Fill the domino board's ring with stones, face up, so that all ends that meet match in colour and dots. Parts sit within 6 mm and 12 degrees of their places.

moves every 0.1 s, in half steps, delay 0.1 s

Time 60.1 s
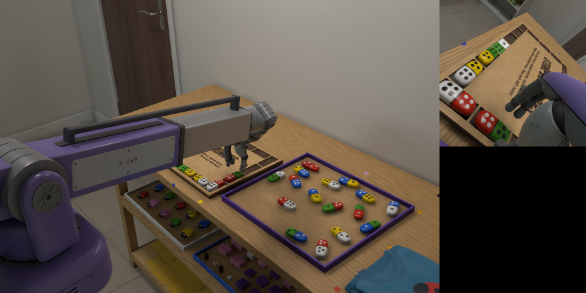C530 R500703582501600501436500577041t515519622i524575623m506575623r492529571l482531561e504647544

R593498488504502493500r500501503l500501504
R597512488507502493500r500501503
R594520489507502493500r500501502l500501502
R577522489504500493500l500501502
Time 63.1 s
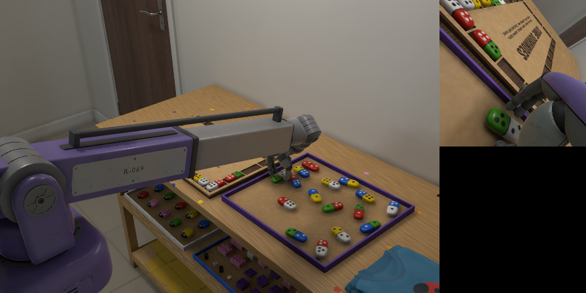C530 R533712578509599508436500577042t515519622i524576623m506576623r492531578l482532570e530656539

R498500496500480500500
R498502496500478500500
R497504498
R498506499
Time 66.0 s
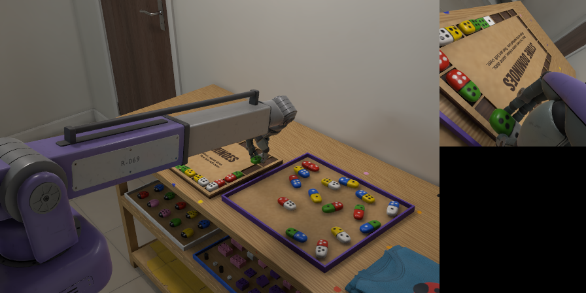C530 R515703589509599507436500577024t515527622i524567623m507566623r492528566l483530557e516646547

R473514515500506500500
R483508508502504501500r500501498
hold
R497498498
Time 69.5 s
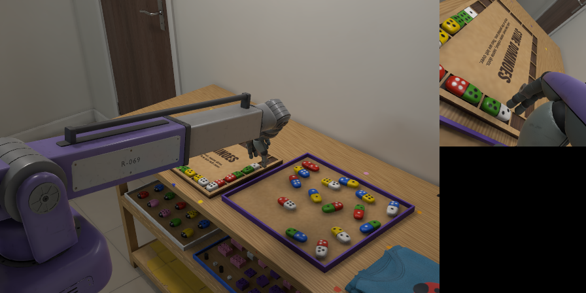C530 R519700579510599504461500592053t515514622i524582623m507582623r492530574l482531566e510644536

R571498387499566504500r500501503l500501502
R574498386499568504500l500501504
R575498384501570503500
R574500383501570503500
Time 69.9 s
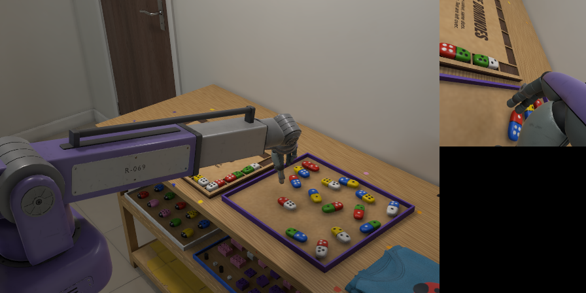C530 R533699557506600500508500600055t515513622i524582623m507583623r492531577l482532569e512644513

R573502385501568503500
R574506386501568503500
R573510388501568503500
R572516389501566503500
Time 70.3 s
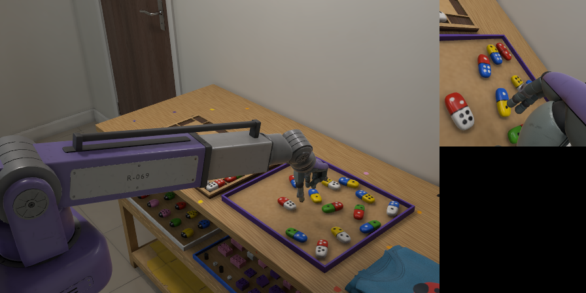C530 R549700533503600499555500584055t515513622i524582623m507583623r492531578l482533570e514644495

R565520399502560501500
R554522416500550500500
R540520437500538500500
R524514461500524500500
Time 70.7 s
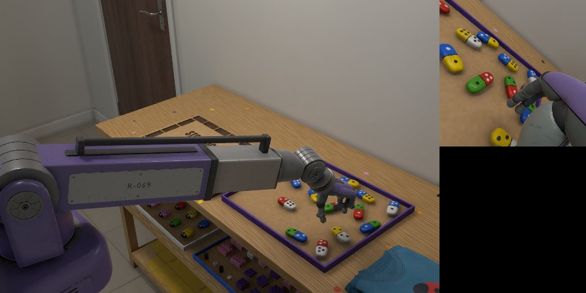C530 R561703514500600500582500557055t515513622i524582623m507583623r492531578l482533570e519647484

R512508482498512499500
R504502493498504499500
hold
hold
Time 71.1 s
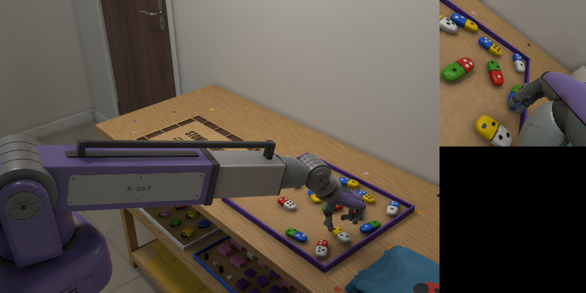C530 R566706507500600500590500543055t515513622i524582623m507583623r492531578l482533570e520649481

hold
hold
R497500501
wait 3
R500508500t500503500i500497500m500496500
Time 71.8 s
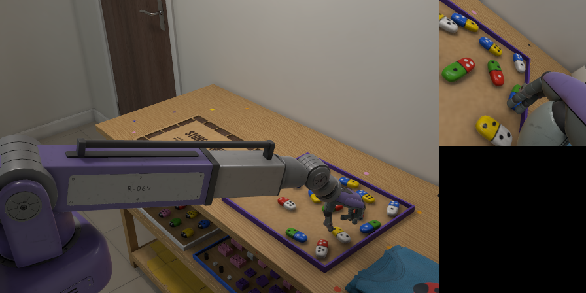C530 R566706507500600500590500543055t515513622i524582623m507583623r492531578l482533570e520649482

R500520500t500507500i500493500m500493500
R500528500500498500500t500510500i500490500m500490500
R500532500t500509500i500489500m500489500
R500528500t500506500i500489500m500489500
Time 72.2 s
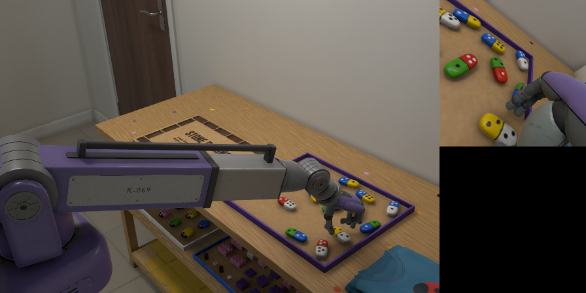C530 R566709507500600500590500543046t515517622i524578623m507578623r492531578l482533570e520652482

R498520499t500504500i500494500m500494500
R498510499t500505500i500495500m500495500
hold
Rt500502499m500497499
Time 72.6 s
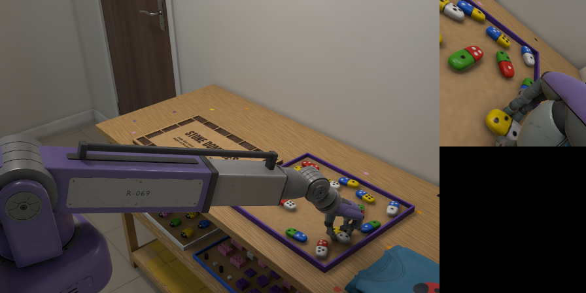C530 R566715507500600500590500544027t515525622i524567623m507566623r492531578l482533570e520657482

Rt501507498i499496499m499495498r500499497l501499498
Rt501511496i499493498m499493497r500499496l502499496
Rt501512496r500499496
Rt501513497i499492499m500493498r500499496l502499496
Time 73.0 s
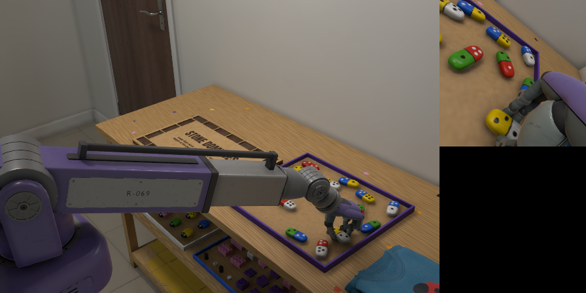C530 R566715507500600500590500544025t515525622i524565623m506565623r492530576l482532568e520657482

R501494498t501513497i499493499r500499496l501499496
R500488500r500499496l501499496
R496470502r500499496l501499496
R488448507500504500500r500499496l501500496
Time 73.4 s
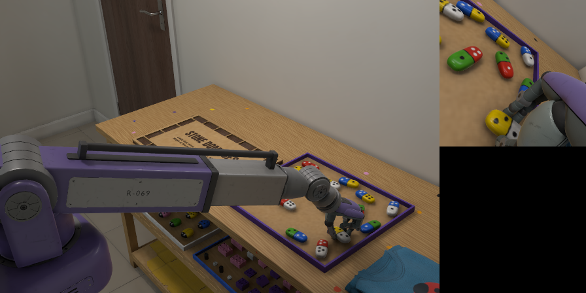C530 R566714507500600500590500544024t515525622i524564623m506564623r492529572l483531563e521656482

R471438519500512500500r500499496
R448438535500520500500r500499496
R425454551500528500500r500500496l500500498
R409476564500534500500
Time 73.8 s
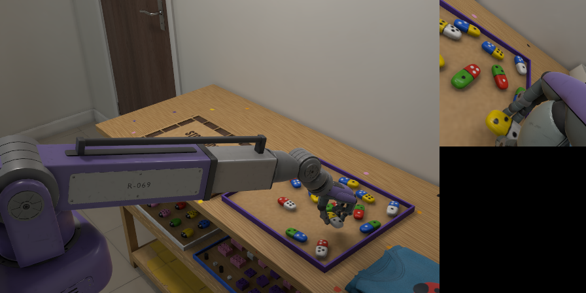C530 R560703511500600500593500537024t515525622i523564623m506564623r492528568l484530559e514646487

R396492572500540500500
R390498578502542501500r500500497l500501500
R389498579502544501500
R390498578500544500500
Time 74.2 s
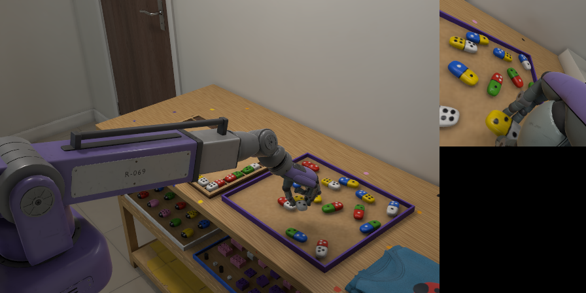C530 R542700524500600500599500514024t515525622i523564623m506564623r492528566l483530557e493643504

R390498578499542502500
R387500578501542503500
R387500578501544503500
R389502580501544503500
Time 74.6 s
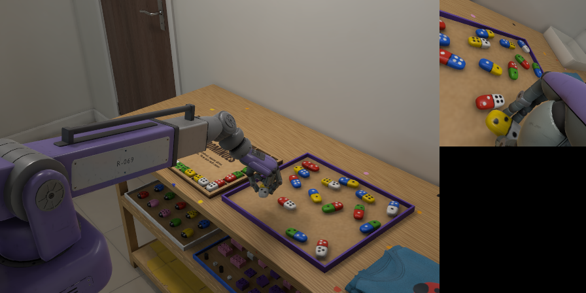C530 R516699543501600500598499479024t515525622i523564623m506564623r492528564l483531557e473643525

R389502580501544503500
R389506579501544503500
R393508577501542503500
R394510576501540503500
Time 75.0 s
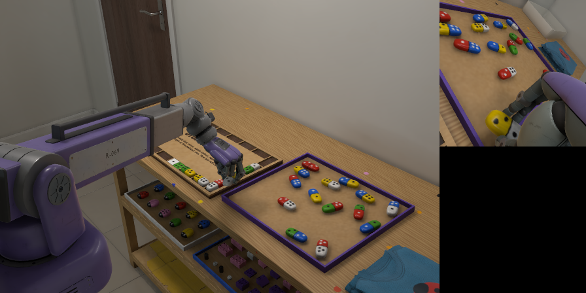C530 R492700559501600500586499450024t515525622i523564623m506564623r492528564l483531557e456644547

R409508564501536503500
R428508550502528504500
R451506534501520506500
R473504518499510504500
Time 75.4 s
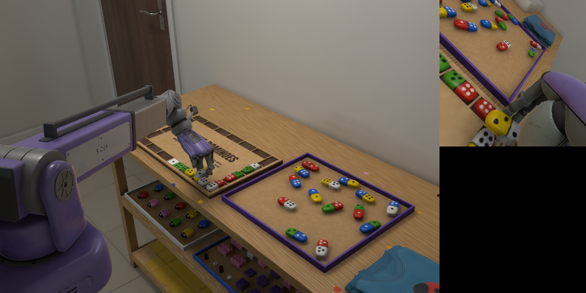C530 R473702573502600500571499430024t515525622i523564623m506564623r492528564l483531557e443646566

R490500508501504503500
hold
hold
hold
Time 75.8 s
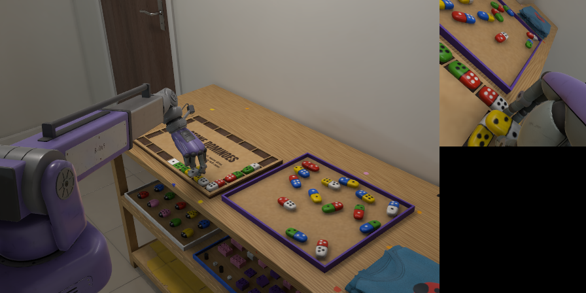C530 R470703576501600500567500426024t515525622i523564623m506564623r492528564l483531557e442647570

hold
hold
R502498497
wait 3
B503500499
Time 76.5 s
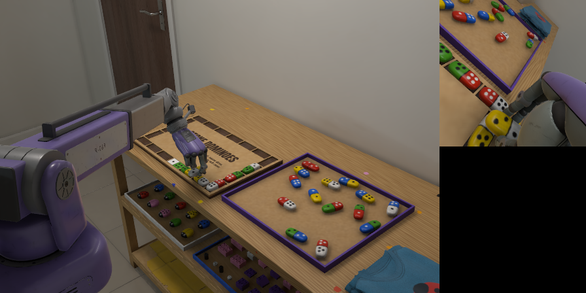C530 R470703575500600500568500426024t515525622i523564623m506564623r492528564l483531557e442647569

B511500497
B522499495
B533499493
B543499490
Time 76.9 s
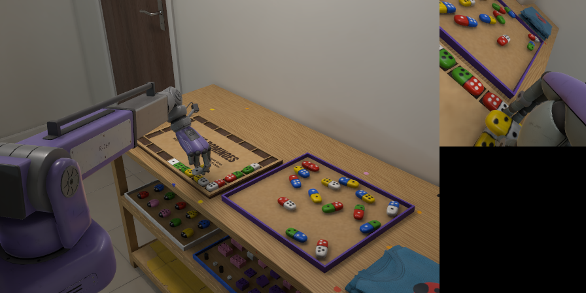C530 R473702577500600500567500426024t515525622i523564623m506564623r492528564l483531557e447647572

B550499488
B554498487
B556498487
B555498487
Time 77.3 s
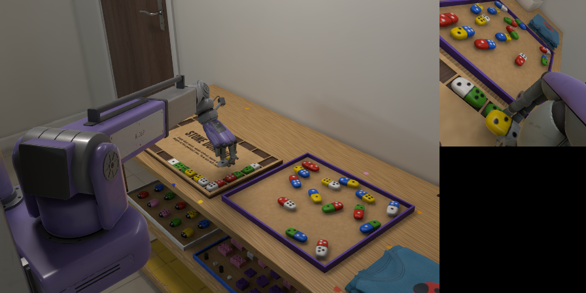C530 R496703588500600500564500423024t515525622i523564623m506564623r492528564l483531557e468647584

B551498488
B546498489
B538499491
B529499493
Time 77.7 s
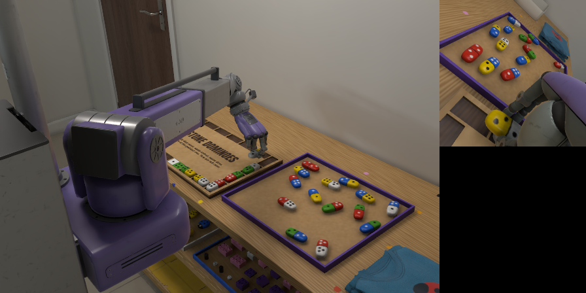C530 R517703598500600500562500421024t515525622i523564623m506564623r492528564l483531557e491647595

B518500496
hold
hold
hold
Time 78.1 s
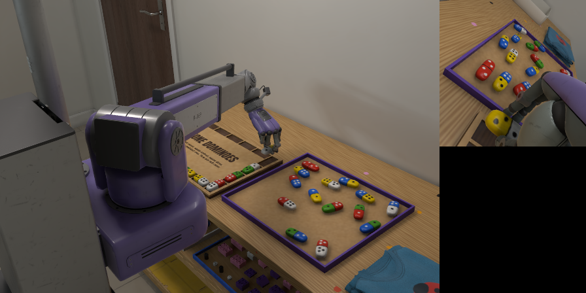C530 R528703603500600500560500420024t515525622i523564623m506564623r492528564l483531557e500647599

hold
R499506497
R495512497500502500500
R493520496
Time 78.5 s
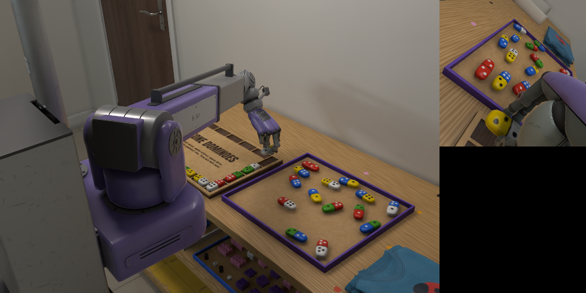C530 R528703603500600500560500420024t515525622i523564623m506564623r492528564l483531557e499647599

R493526496500502500500
R495528497
R497526496
R499518497
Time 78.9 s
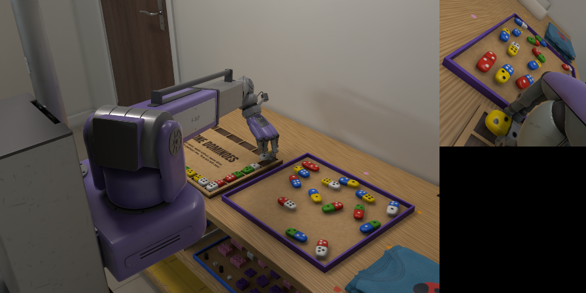C530 R526709602500600500559500420024t515525622i523564623m506564623r492528564l483531557e498652599

R499510497
R501504498
hold
hold
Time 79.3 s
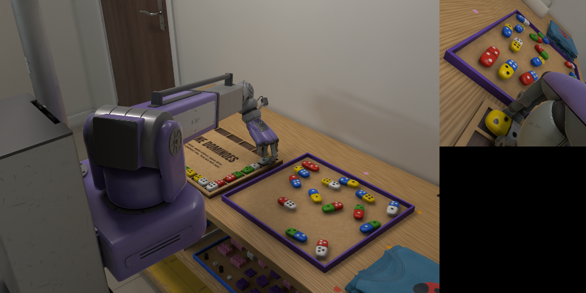C530 R526712602500600500559500420024t515525622i523564623m506564623r492528564l483531557e498655599

R499498497
hold
Rt500507498i500497499m500497499
R500498500t501500500i501500500m500499500r501500500
Rt500499500i500501500m500501500r500499500
R501498498r499500500
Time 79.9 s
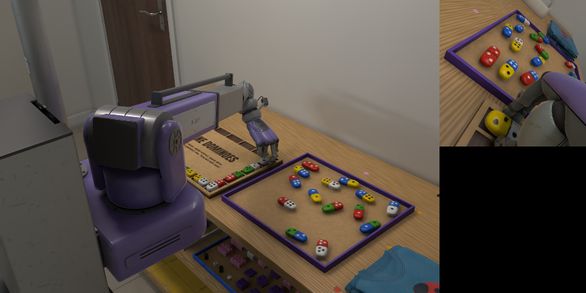C530 R526712602500600500559500420026t515523622i524564623m507564623r493528564l483531557e498655599

R501494498t500500499i499501500m500502500r499500500
R501488498t500499500i500502500
R502472496500498500500t500495500i500506500m500506500r500500501l500500501
R505454496500494500500t500493500i500511500m500509500r500501506l500499505
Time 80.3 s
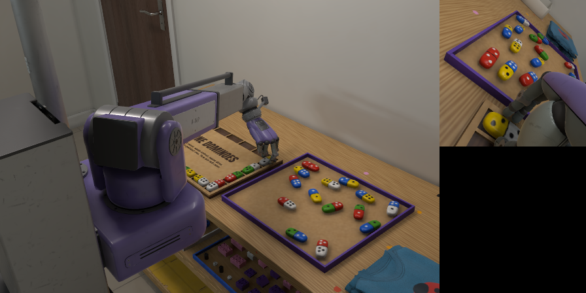C530 R526711602500600500559500420028t515523622i523566623m507566623r492528565l483531557e499654600

R509446491500482500500m500509500l500499507
R518452485500468500500t500498500r499503507l500500506
R528466479500452500500t500501500r499502506l500501504
R536482472500438500500t500502500r499502506
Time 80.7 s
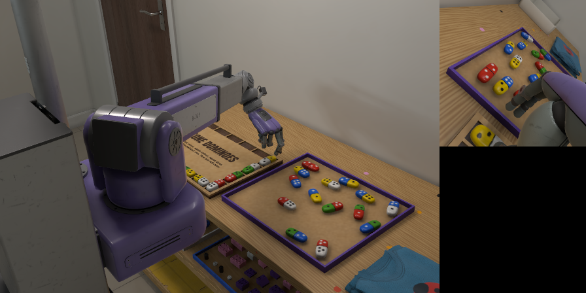C530 R529701601500600500572500431044t515517622i523576623m507576623r492530572l482530564e498646595

R540494469500428500500r500501503l500501502
R542498468501424498500r500501503l500501506
R544502469503422499500
R545504468503420499500
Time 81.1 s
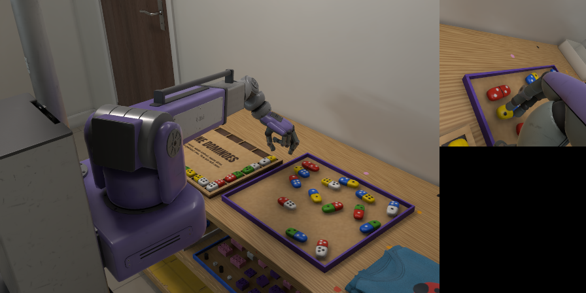C530 R538700595500600499597500476043t515519622i523577623m507576623r491531577l482532568e499643578

R543510467501424498500
R541518467501428498500
R535524473503438499500
R528524479502450501500
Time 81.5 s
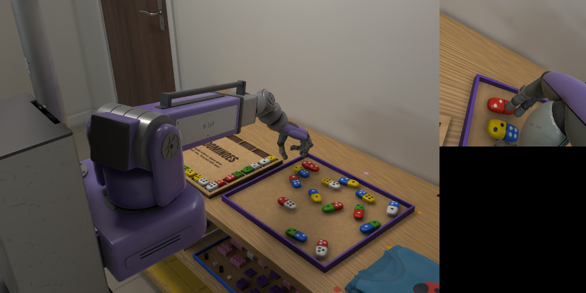C530 R546703589500600499596500529043t515519622i523577623m507576623r491532579l482532570e507645559

R520520484502466501500
R512510491503482499500
R505504496501492498500
hold
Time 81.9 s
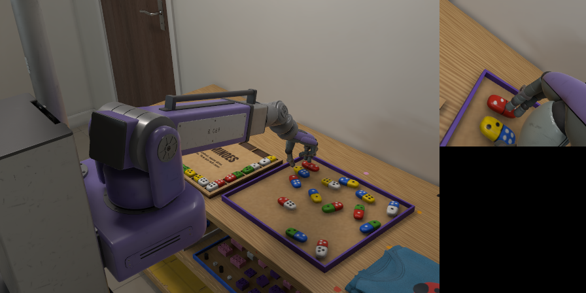C530 R550706586500600500588500548043t515519622i523577623m507576623r491532579l482532570e513648550

R499500497
hold
hold
R498510499t500501500i500496500m500497500
R497522501m500498500
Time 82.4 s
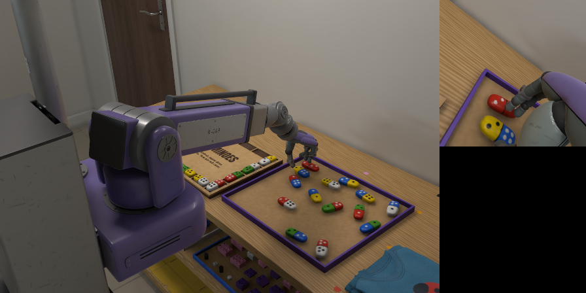C530 R550707586500600500587500549043t515519622i523576623m507576623r491532579l482532570e513648550

R496528503t500506499i500494499m500496499r500499498l500500499
R497526501t500501500i500499500m500498500r500500499l500501501
R498518499m500499500
R499510497t500503500i500499500m500497500r500500499l500501500
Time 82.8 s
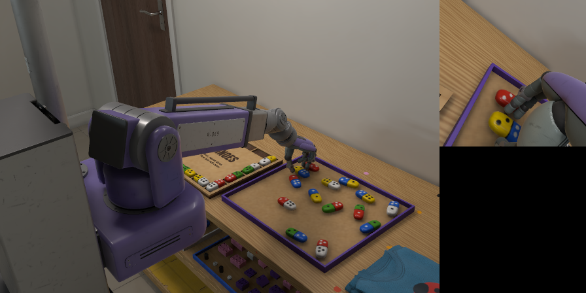C530 R549713587500600500587500549035t515522622i523572623m507573623r491532578l482532570e513653551

R497504496t500501500i500501500m500500499r500499500l500500501
R494500494m500501500
R492498493i500501500m500501500
R492498493r500500499
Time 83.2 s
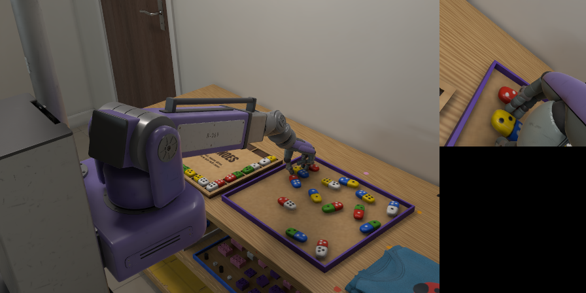C530 R548714586500600500587500549035t515523622i523573623m507573623r491531579l482532571e512654550

hold
R499498497
R504498500
R508496502
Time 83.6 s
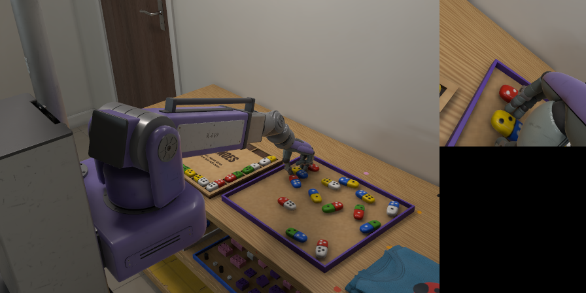C530 R548714586500600500587500549035t515523622i523572623m507573623r491531578l482532571e511654550

hold
hold
hold
R501502498500498500500
R501504498500496500500
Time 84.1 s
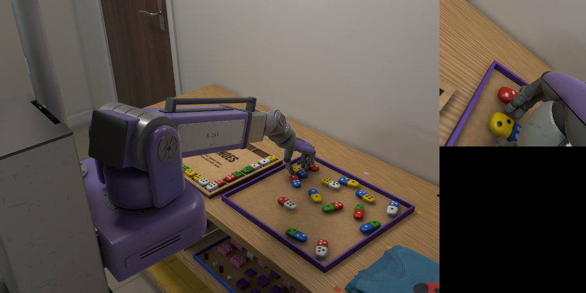C530 R549713586500600500587500549035t515523622i523572623m507573623r491531578l482532571e512654550

R499504497
R499504497
hold
hold
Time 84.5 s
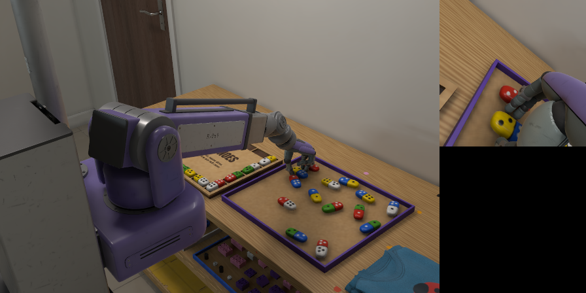C530 R549714586500600500586500551035t515523622i523572623m507573623r491531578l482532571e513655550

hold
Rt500503500i500496500m500496500
R501500498t500504500i500494500m500495500
Rt500504500i500494500m500495500
Rt500504500i500495500m500495500
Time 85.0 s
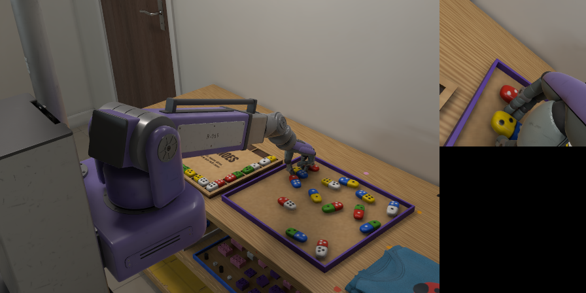C530 R549715586500600500586500551028t515525622i523568623m507569623r491531578l482532571e513655550

Rt500499500i500499500m500499500
Rt500504499i500497499m500498499r500500498l501500499
Rt501510497i499495499m500496498r500499496l501499497
Rt501512497i499494499m499495498l502499496
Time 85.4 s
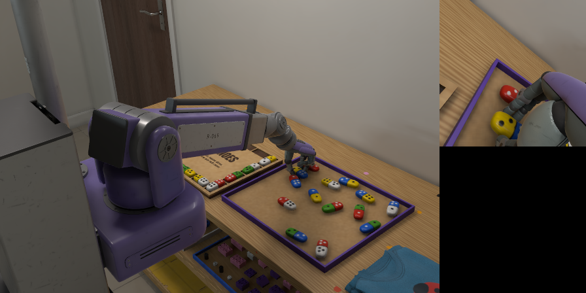C530 R549715586500600500586500551027t515525622i524566623m507567623r491531578l482532570e513655550

Rr500499496l502499496
R499494497t501512497i500493498m500494498r500499496l502500496
R499488497r500499496l501499496
R498470499502496501500r500499496l501499496
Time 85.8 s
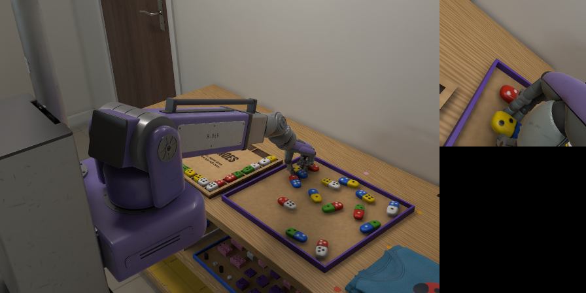C530 R549714586500600500586500551024t515527622i524565623m506566622r492530573l483531564e513655550

R497448501502492501500i499494499r500499496l501499496
R495436504500480500500r500499496
R491438509500464500500r500499496l500500498
R485454515500448500500r500499496l500501498
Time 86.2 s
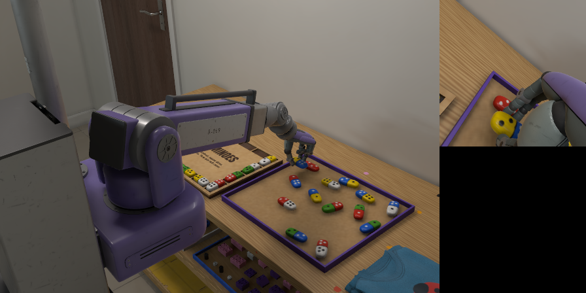C530 R548704587500600500580500560024t515527622i524565623m507566622r492529569l484530560e513648549

R483476518500436500500
R480490521500426500500r500500496l500501499
R479496523502420501500
R479498523502420501500
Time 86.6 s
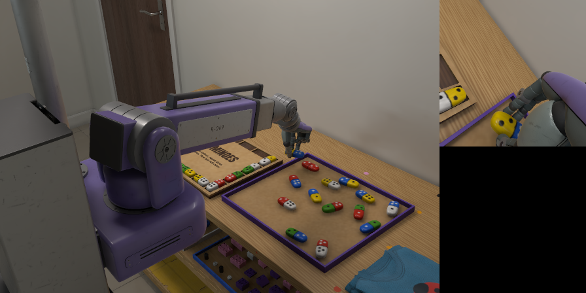C530 R544700591500600499544501590024t515527622i524565623m507566622r492528566l483531557e518643546

R479498523502420501500
R480498521501420503500
R477500522501418503500
R477500522501418503500
